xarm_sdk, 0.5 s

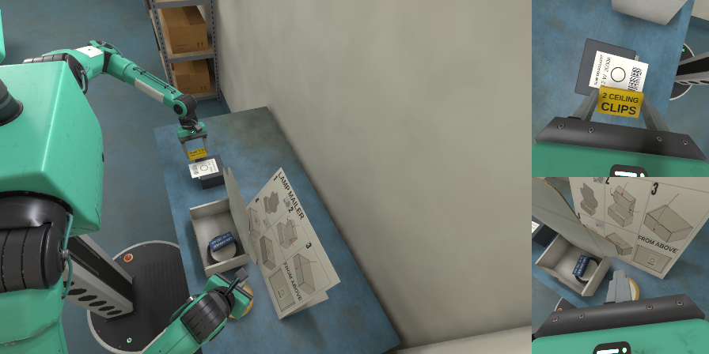R 443 -289 240, 50 45 -74, 66 -75 -1, 0. L 388 302 126, 6 -36 -93, -99 -15 -1, 72. Base. Camera 384 -505 1039, 22 55 -81, 96 -28 8
right.set_servo_cartesian([442.6, -289.2, 239.9, -179.4, -42.2, 41.0])
right.set_gripper_position(0)
left.set_servo_cartesian([388.5, 301.8, 126.0, -179.7, -21.3, -81.5])
left.set_gripper_position(560)
base.move(0.0, 0.0, 0.0)

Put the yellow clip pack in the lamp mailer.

right.set_servo_cartesian([442.8, -289.4, 239.8, -179.4, -42.3, 41.0])
left.set_servo_cartesian([392.1, 157.3, 152.4, -184.2, -42.1, -73.2])
left.set_gripper_position(484)
